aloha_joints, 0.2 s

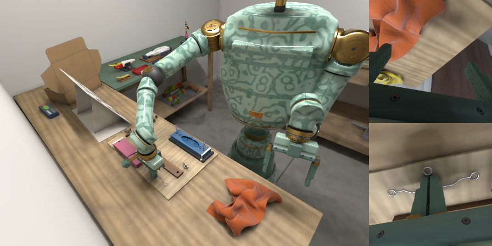R joints 68 38 -83 69 100 -89 -107, 533 -288 20, 0 0 -100, -25 -97 0, 1. L joints 15 -7 -15 129 59 -159 78, 418 157 143, 42 0 -91, 0 100 0, 110. Torso joints 404. Base. Camera 891 101 677, -66 -41 -62, -48 87 -7
[0.264, -0.116, -0.257, 2.252, 1.024, -2.778, 1.354, 1.00, 1.194, 0.664, -1.449, 1.209, 1.750, -1.550, -1.876, 0.01, 0.404, 0.000, 0.000, 0.000]

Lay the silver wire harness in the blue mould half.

[0.263, -0.117, -0.256, 2.254, 1.024, -2.779, 1.353, 1.00, 1.220, 0.679, -1.449, 1.240, 1.783, -1.595, -1.837, 0.00, 0.404, 0.000, 0.000, 0.000]
